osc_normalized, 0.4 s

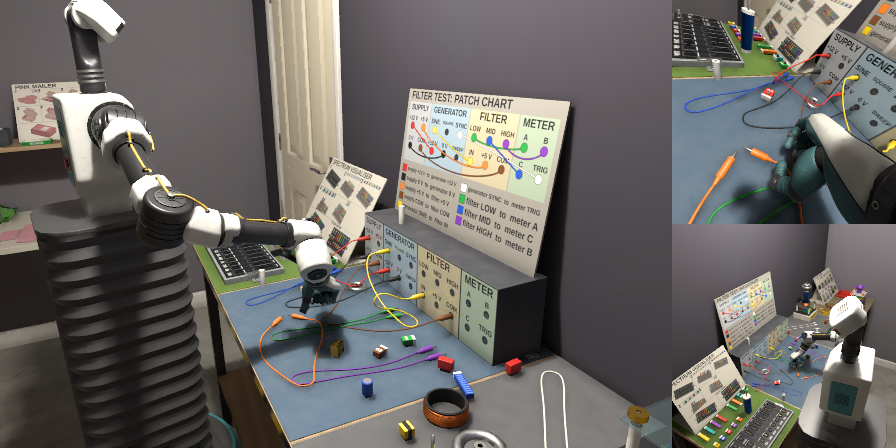R 329 -465 38, -16 26 -95, 84 55 0, 10, tips 18 29 107, 18 65 108, 6 43 74, -10 40 66, -21 40 60. Base. Camera -219 -1464 637, 51 80 -32, 84 -55 -3

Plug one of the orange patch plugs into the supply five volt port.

[-0.019, 0.036, -0.040, -0.001, 0.007, 0.000, 0.79, 0.000, 0.000, 0.000, 0.000, 0.000, 0.000, 0.000, 0.000, 0.000, 0.000, 0.000, 0.000, 0.000, 0.000, 0.000, 0.000, 0.000, 0.000]
